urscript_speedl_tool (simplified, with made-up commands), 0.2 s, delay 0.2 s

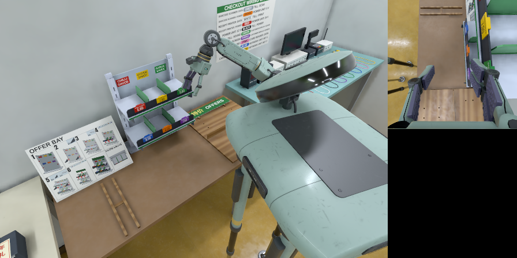R -41 554 913, -42 87 -26, -56 -2 83, 67. Base. Camera 983, -3 66 75, 100 5 0

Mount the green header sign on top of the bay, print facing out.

speedl(in_tool([-0.062, -0.051, 0.067, -0.01, -0.21, -0.04]), a=5)
rq_move(66)
set_base([0.000, 0.000, 0.00])
